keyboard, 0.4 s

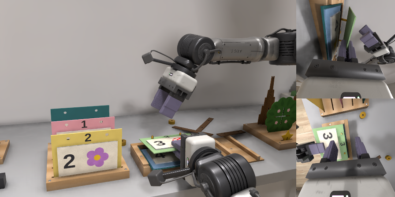R 47 214 644, -45 88 -16, -34 0 94, 50. L 87 276 550, -33 13 94, -5 -99 12, 4. Base. Camera 343, 1 28 96, 100 -4 0

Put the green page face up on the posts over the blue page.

L> f9 w1 k2 e1 x4
